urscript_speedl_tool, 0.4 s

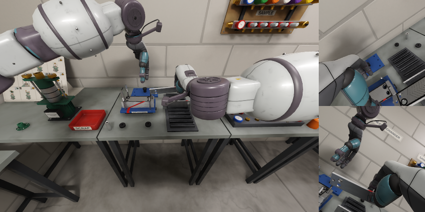R 88 226 445, -2 75 66, -2 -66 75, 0, tips 21 46 153, 29 65 155, 5 67 154. L -79 215 519, 1 96 -29, 2 -29 -96, 83, tips 21 -6 153, 30 -110 155, 5 -109 155. Base. Head -1 37. Camera 1230, 0 61 79, 100 0 0

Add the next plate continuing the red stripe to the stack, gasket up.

speedl(in_tool([0.087, 0.035, 0.030, -0.71, 0.00, 0.00]), a=5) # right
rq_move(255) # right
set_thumb([0.000, 0.000, 0.000]) # right
set_index([0.000, 0.000, 0.000]) # right
set_middle([0.000, 0.000, 0.000]) # right
speedl(in_tool([0.102, 0.006, -0.039, -0.54, 0.00, 0.00]), a=5) # left
rq_move(75) # left
set_thumb([0.000, 0.000, 0.000]) # left
set_index([0.000, 0.000, 0.000]) # left
set_middle([0.000, 0.000, 0.000]) # left
set_base([0.000, 0.000, 0.000])
set_head([0.00, 0.00])
